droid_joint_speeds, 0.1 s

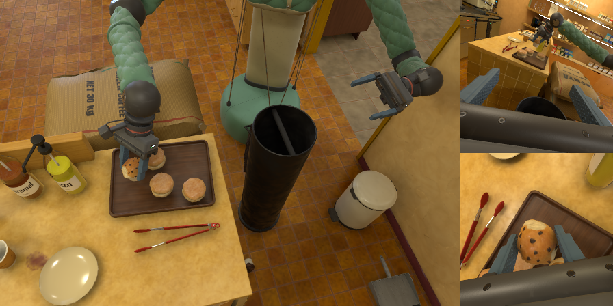R joints 73 28 -60 69 -134 83 57, 1078 -242 990, 47 -11 -87, -38 -92 -8, 56. L joints 9 41 8 118 -77 54 -34, 709 340 1057, 54 -84 -7, -83 -55 14, 110. Torso joints 659. Camera 1423 85 1744, -52 -10 -85, -25 97 4

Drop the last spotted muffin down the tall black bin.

[0.00, 0.01, 0.00, 0.02, 0.00, 0.01, 0.01, 0.50, 0.00, 0.00, 0.00, 0.00, 0.00, 0.00, 0.00, 0.00, 0.000]
